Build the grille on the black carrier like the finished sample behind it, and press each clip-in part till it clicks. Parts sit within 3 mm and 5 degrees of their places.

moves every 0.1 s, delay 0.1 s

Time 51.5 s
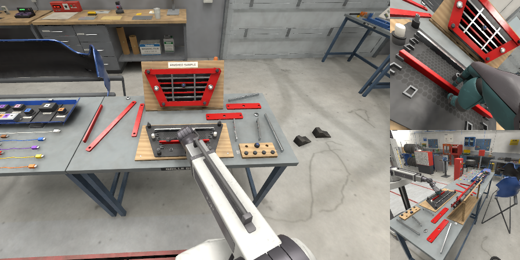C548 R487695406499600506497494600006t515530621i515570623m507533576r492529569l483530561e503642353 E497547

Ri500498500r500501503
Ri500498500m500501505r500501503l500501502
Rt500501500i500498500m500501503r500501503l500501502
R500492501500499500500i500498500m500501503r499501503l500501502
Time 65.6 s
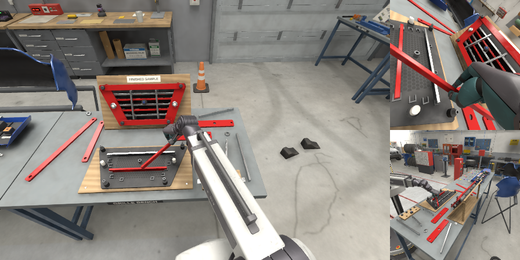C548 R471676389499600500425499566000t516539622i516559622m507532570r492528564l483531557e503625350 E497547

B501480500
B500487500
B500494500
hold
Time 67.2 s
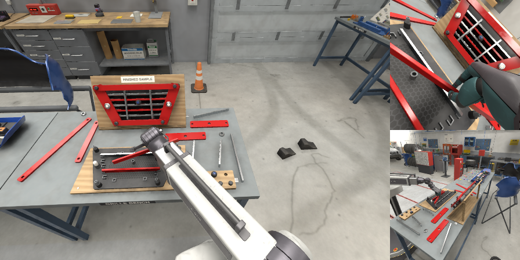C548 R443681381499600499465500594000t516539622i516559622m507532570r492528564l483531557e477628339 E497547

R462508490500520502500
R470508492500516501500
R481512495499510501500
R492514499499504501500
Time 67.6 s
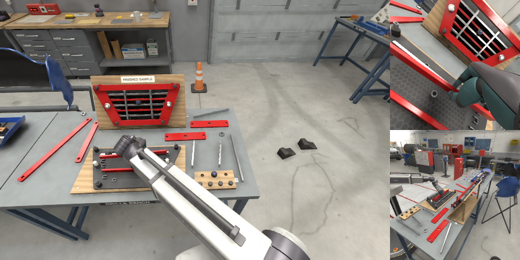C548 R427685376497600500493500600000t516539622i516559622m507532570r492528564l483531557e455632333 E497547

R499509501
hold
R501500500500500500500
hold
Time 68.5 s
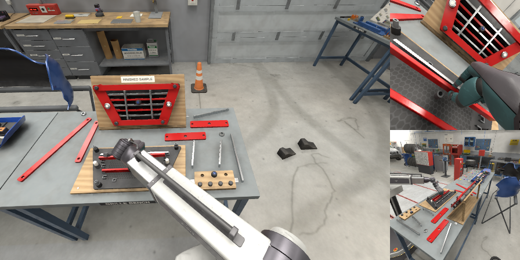C548 R426688376497600499495501600000t516539622i516559622m507532570r492528564l483531557e452635333 E497547

R502509501499501502500
R502508501
R502506501
R502505501500501501500t502513495
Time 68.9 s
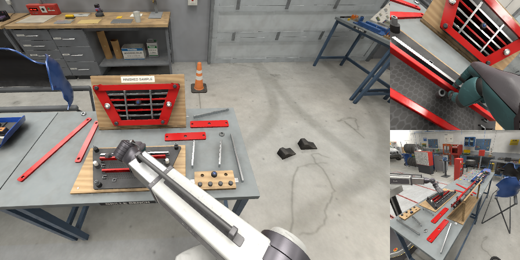C548 R426691376495600498495501600000t516539622i516559622m507532570r492528564l483531557e453637333 E497547

R501504501
R501505501500500500500
R501506501
hold
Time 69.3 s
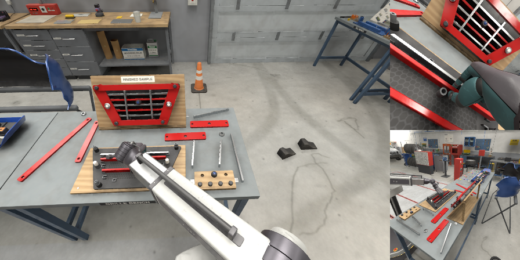C548 R426694376495600499496501600000t516539622i516559622m507532570r492528564l483531557e453639333 E497547

hold
hold
R501503501t503524488i504478492m500500502r499501499l501500502
R501505501t505537477i507465482r499501500
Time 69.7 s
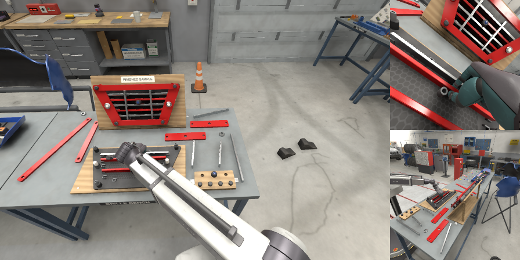C548 R426694376495600499496501600000t516539622i516559622m507532570r492529564l483531557e453640333 E497547

R501506501t507541471i509459476r500501499
R501508501t507542471i509458475m500500499r500500498l501500501
R501510501
R501511502
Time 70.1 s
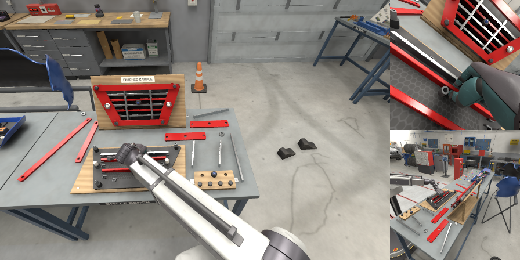C547 R426696376495600499496501600000t516541621i516559622m507532571r492529565l483531557e453641334 E497547

R501511502i509458474l501500500
hold
hold
R500506503
R500500504
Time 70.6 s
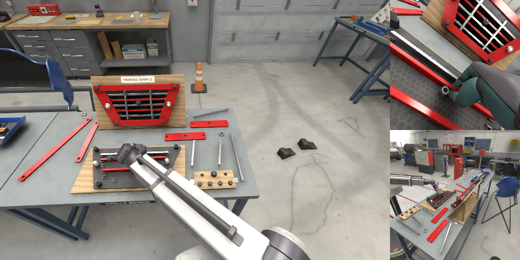C547 R426696377495600499496501600000t516541621i516558621m507532570r492529564l483531557e452642334 E497547

R500498504
R500497503
R500497503
R500497503
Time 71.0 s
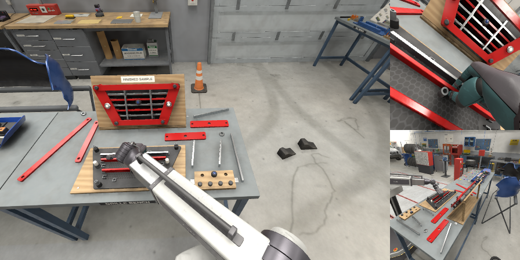C548 R426695376495600498496502600000t515539622i516557621m507532570r492529564l483531557e453641334 E497547

Rt508543469i509459475
hold
Rt505535480i506468484
R501499502t501513495i502488496r500500499l500500501
R501500501t500499500i500501500r500501500l499500500
R501500501r499500500l501500500
Rr500499500l501500500
Rt500500499i499500500r500499500
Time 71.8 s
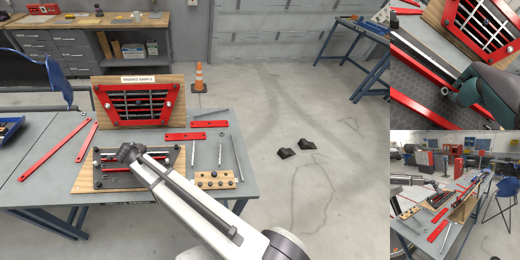C548 R426695376495600499496501600000t515537622i516560622m507532570r492529565l483531557e453641334 E497547

Rt500498499i499502500
Rt500493499i499507501m500500504r500500503l500500503
R502498501t500490500i499508501m500501507r500500505l500500508
R503486502t500494500m500500509r499502508l500500506
R506474506i500502500m499503509r499501506l499501509
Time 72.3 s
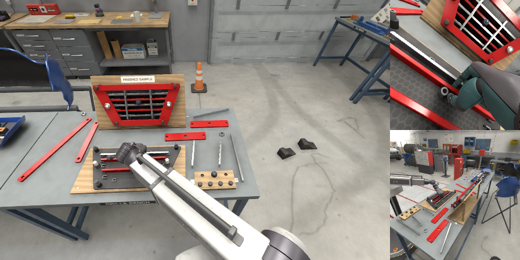C548 R426695376495600499496501600003t515531622i515566622m507532574r492528568l483530560e453640334 E497547

R519475518500499500500i500499500m499502507
R533482532500497500500t500501500m500503505r500501503l500501505
R541491540500497499500r500501502
R544499542500497499500m500501503r500501502l500501502
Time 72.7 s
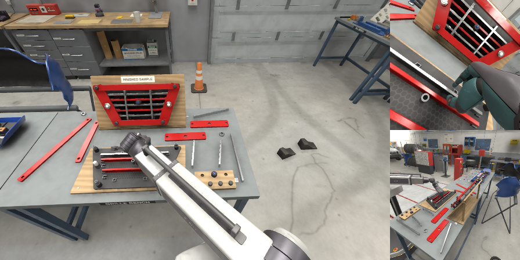C548 R434685384495600499494501600007t515528622i515567623m506535584r491530575l482531568e461632340 E497547

R545502542500497499500r500501502l500501502
R545503542501497499500
R545502543501497499500
R545502542501497499500
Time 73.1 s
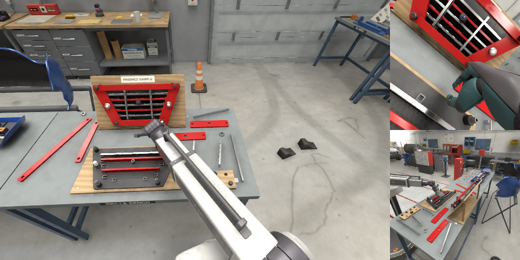C548 R453685402496600498489501599007t515529622i515566623m506536587r492531578l482532570e477632356 E497547

R545502543500497499500
R545502543500497499500
R545502542501497499500
R545503542501497500500
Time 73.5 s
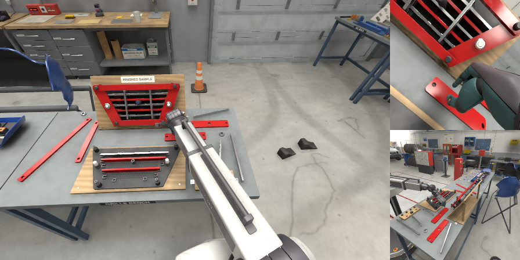C548 R473686421497600498484502599007t515529622i515566623m506536587r492531578l482532570e493633372 E497547

R545502542501497500500
R545502542501497499500
R545502542501497499500
R545502542500497499500
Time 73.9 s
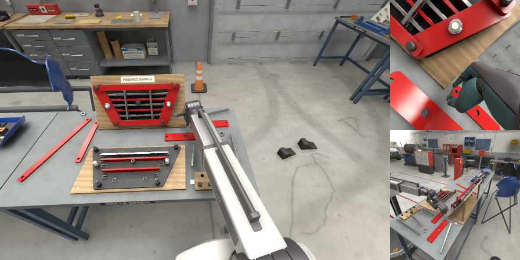C548 R492687439498600499479501598007t515529622i515566623m506536587r492531578l482532570e509634389 E497547

R545502542500497499500
R545502542501497499500
R545502542501497499500
R542502539501497499500
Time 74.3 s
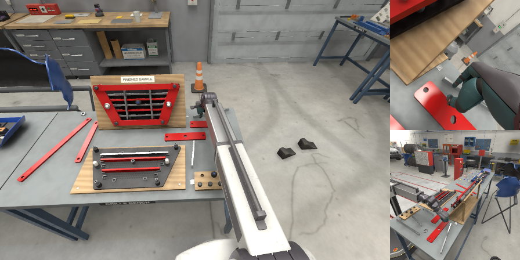C548 R511688458499600499474501597007t515529622i515566623m506536587r492531578l482532570e526635408 E497547

R537503534501498500500
R530505528501498500500
R519510518
R509514508
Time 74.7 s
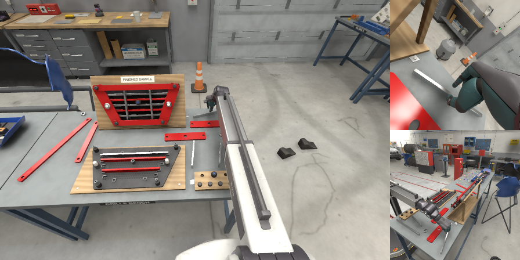C548 R527689473499600500470500595007t515529622i515566623m506536587r492531578l482532570e541637423 E497547

R504510503
hold
hold
hold
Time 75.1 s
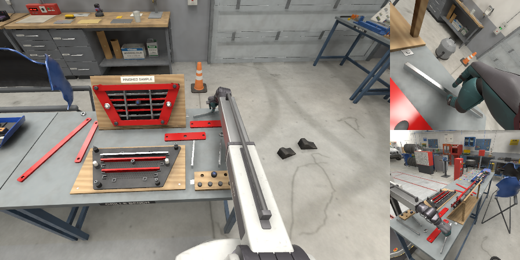C548 R530693475500600500470500595007t515529622i515566623m506536587r492531578l482532570e543641425 E497547

hold
hold
R500499500
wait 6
R502506500500499500500
R504513500500498500500
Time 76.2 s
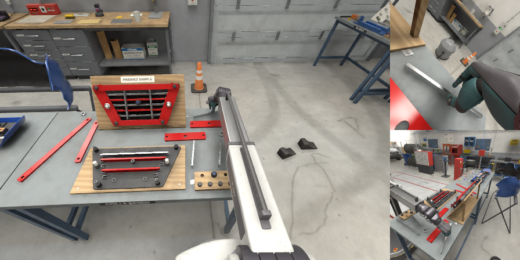C548 R530693475500600500470500595007t515529622i515566623m506536587r492531578l482532570e543640425 E497547

R504515500500498500500t499504501i500497500
R502513500
R501507500t500504500
Rt500505500i500496500
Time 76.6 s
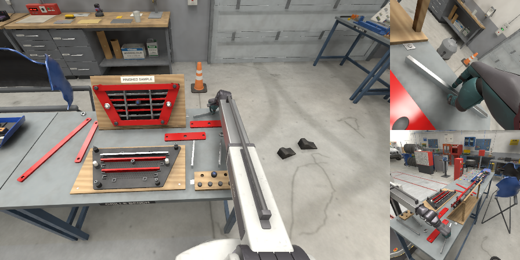C548 R531699475500600500467500595003t515532622i515564623m506536587r492531578l482532570e544645425 E497547

Rt500505499i500495499
R500500500t500504500i501495499
Rt500504500i501496499
Rt500501499i500499500
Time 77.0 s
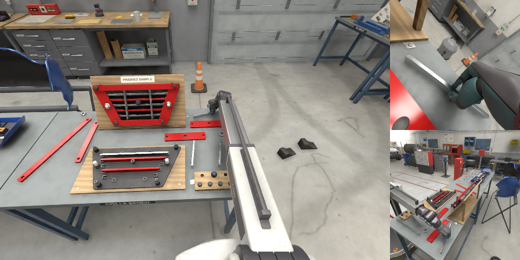C548 R531699475500600500468500595000t515537622i516560622m506536587r492531578l482532570e544646425 E497547

Rt501506497i501496499m500500498r500499497l501500499
Rt501510496i501491498m500498496r500499496l501499496
Rt501509497m500498496r500499496l502499496
Ri501491498m500498496r500499496l502499496
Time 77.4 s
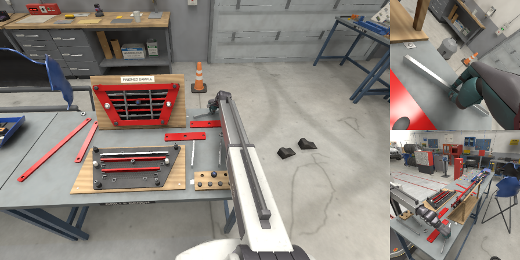C548 R531700475500600500468500595000t515538621i516559622m506536585r492531576l482532568e544646425 E497547

R501497500t501510496i501490497m500498496r500499496l502500496
R501483500t501511496m500498496r500499496l501499496
R500467500m500499496r500499496l501499496
R500452499m501499496r500499496l500499496
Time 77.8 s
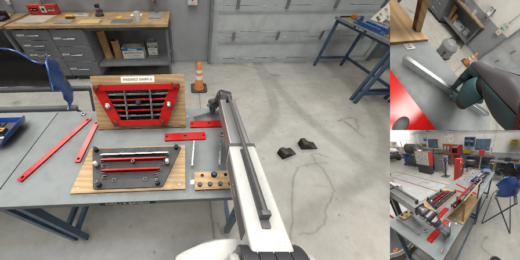C548 R531696475500600500468500595000t515538621i516558621m506533581r492530572l484531563e544643425 E497547

R497443496m501499496r500499496
R485451483499501500500m500499496r500499496l500501498
R472465468499502500500m500499496r500500496
R462483458500503500500m500499496l500501499
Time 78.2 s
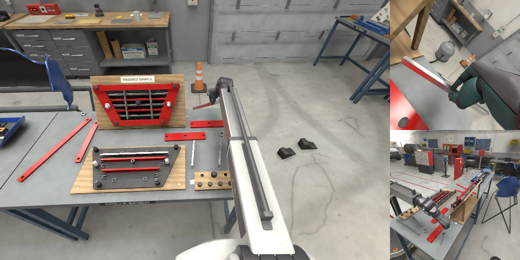C548 R528675472500600500468500595000t515538621i516558621m507532576r492528568l483530558e541624422 E497547

R459498453500503500500
R457504451500503500500m500500497r500500497
R457505451499503500500
R457505452499503500500
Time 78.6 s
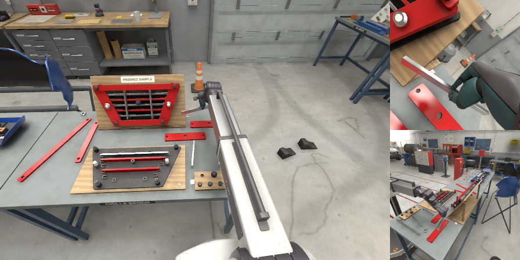C548 R510671452500600501473500596000t515538621i516558621m507532572r492528565l483531557e525621401 E497547

R457504452499503500500
R458504452499503500500
R458504452500503501500
R457504452500503501500
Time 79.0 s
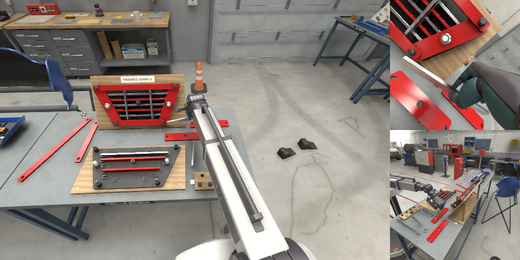C548 R491673430501600500478500597000t515538621i516558621m507532571r492528564l483531557e508623380 E497547

R457504452499503500500
R458504452499503500500
R458504452499503501500
R458504452499502501500
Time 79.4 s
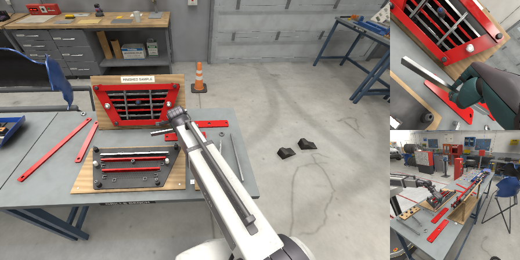C548 R472675408501600500483500598000t515538621i516558621m507532571r492528564l483531557e492624360 E497547

R458504453499502500500
R458504453499503500500
R458504453499503501500
R457504452499503501500t503510496m500501499
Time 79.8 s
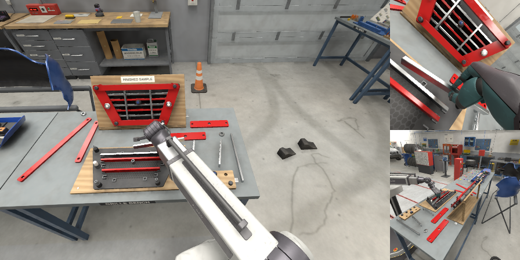C548 R453677387501600500487500599000t515538621i516558621m507532571r492528564l483531557e476626341 E497547

R458504453499503500500
R458504452499503500500
R460505455499503501500
R466511463499502501500
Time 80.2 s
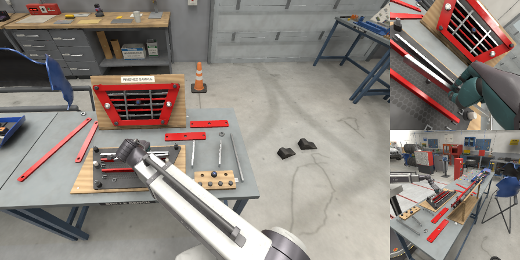C548 R434679365501600500492500600000t516538621i516558621m507533570r492528564l483531557e460627323 E497547

R474517471499501500500
R485521484499501500500
R495520495
R500512500
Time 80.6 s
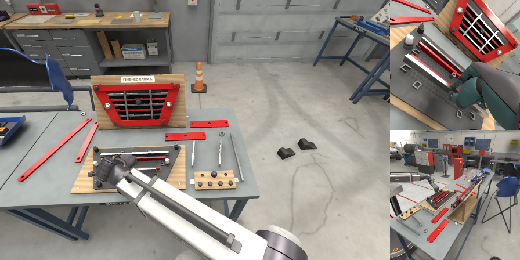C548 R423686352501600500495500600000t516538621i516558621m507533570r492528564l483531557e449633312 E497547

hold
R501500501
hold
R501500501
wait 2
R501500502
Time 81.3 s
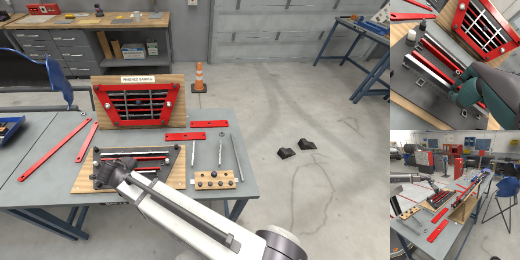C548 R422689351500600499495501600000t516538621i516558621m507533570r492528564l483531557e449635312 E497547

Rt501510497
hold
hold
hold
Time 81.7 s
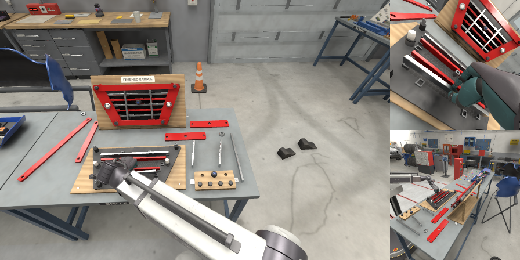C548 R422689352500600499495501600000t515538622i516558621m507533570r492528564l483531557e449636312 E497547

hold
hold
R502503501499501500500
R502506502498503500500
R501505502
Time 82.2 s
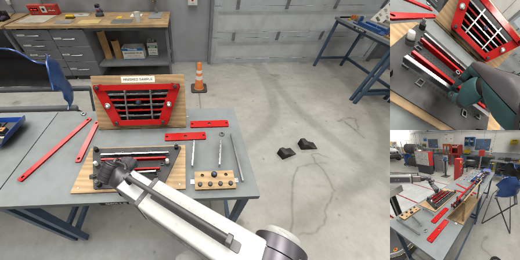C548 R422690352500600499495501600000t515538622i516558621m507533570r492528564l483531557e449636312 E497547

R500503502499501500500
R501503502499501500500
R501503501
R501505501
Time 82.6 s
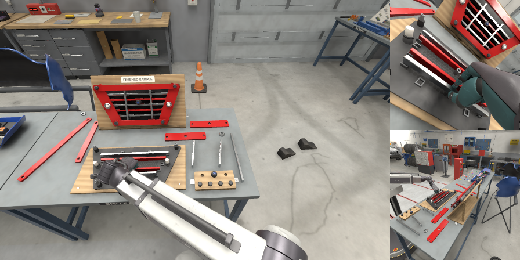C548 R423692352501600497498503600000t515538622i516558621m507533570r492528564l483531557e448637314 E497547

R501506501
hold
R501501501
hold
